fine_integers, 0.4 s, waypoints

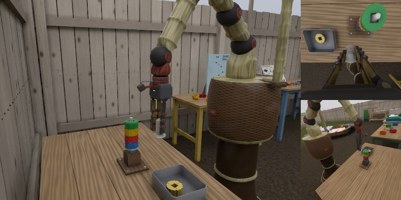R 624 226 175, 1 0 -100, 12 -99 0, 30. Camera 937 979 474, -33 -92 -22, -94 34 0
62410,22599,17509,-31314,-1937,-157,2967

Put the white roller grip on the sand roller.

67472,20408,25556,-31403,-965,-130,1928
